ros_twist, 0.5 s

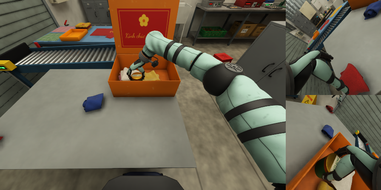R 634 35 117, 0 -9 -100, 3 100 -9, 55, tips 13 7 104, 18 74 105, 3 75 105. L 296 677 138, 0 0 -100, -100 -4 0, 81, tips 13 11 103, 18 -89 104, 3 -90 105. Base. Head 0 36. Camera 211 3 474, 64 0 -77, 0 -100 0

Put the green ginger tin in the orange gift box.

right_twist: {linear: {x: 0.001, y: 0.000, z: -0.080}, angular: {x: -0.01, y: 0.00, z: 0.06}}
right_gripper: {position: 0.041}
right_thumb: {thumb_x: 0.000, thumb_y: -0.011, thumb_z: 0.001}
right_index: {index_x: 0.000, index_y: 0.006, index_z: 0.000}
right_middle: {middle_x: -0.001, middle_y: 0.003, middle_z: 0.000}
left_twist: {linear: {x: 0.000, y: 0.000, z: 0.000}, angular: {x: 0.00, y: 0.00, z: 0.00}}
left_gripper: {position: 0.081}
left_thumb: {thumb_x: 0.000, thumb_y: 0.000, thumb_z: 0.000}
left_index: {index_x: 0.000, index_y: 0.000, index_z: 0.000}
left_middle: {middle_x: 0.000, middle_y: 0.000, middle_z: 0.000}
cmd_vel: {linear: {x: 0.000, y: 0.000}, angular: {z: 0.000}}
head: {pan: 0.00, tilt: 0.00}
